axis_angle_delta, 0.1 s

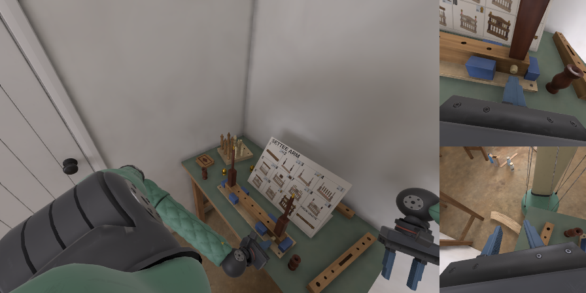R 590 -131 248, -62 -26 -74, -39 92 0, 46. L 507 195 32, 89 -13 -44, -14 -99 1, 0. Base. Camera 120 66 834, 53 59 -61, 74 -67 0

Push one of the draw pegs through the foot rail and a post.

right position: 0.0 0.0 0.0
left position: 1.2 -0.1 0.0; rotation: 0.89 -0.45 -0.04 0.1; gripper: 0.0
base: 0.0 0.0 0.0
